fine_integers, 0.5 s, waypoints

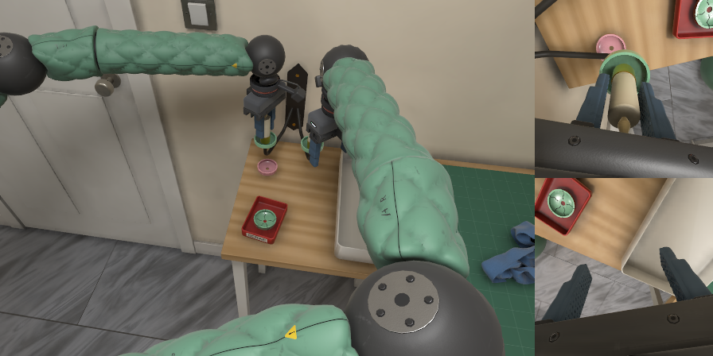R 775 -512 249, 0 0 -100, 80 -60 0, 74. L 863 -321 182, 0 0 -100, -97 24 0, 32. Camera 164 -612 852, 61 25 -75, 38 -93 0
77482,-51170,24851,28076,14065,-29,7427,86349,-32125,18188,19324,-24745,-5,3216

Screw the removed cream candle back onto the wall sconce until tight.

77465,-51165,24868,28078,14066,-30,7427,86380,-32198,18212,22555,-21843,-52,1916
